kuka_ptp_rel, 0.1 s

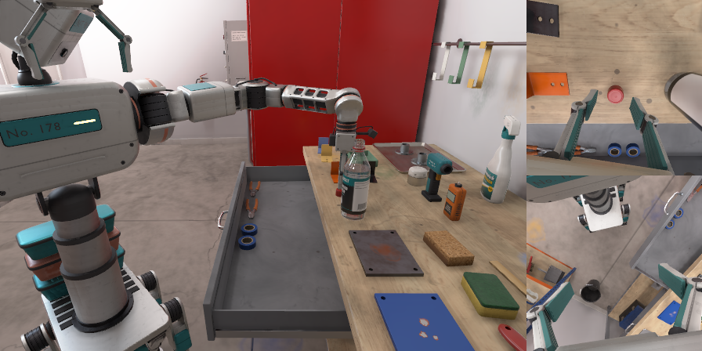R joints 143 1 -86 74 -90 134 -147, 340 45 607, 0 0 -100, 0 100 0, 144. L joints 105 77 -108 66 -119 106 -12, 487 732 210, 0 0 -100, 54 -84 0, 62. Torso joints 297. Camera 1025 -132 650, -68 62 -39, 68 73 -3

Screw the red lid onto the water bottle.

; hold
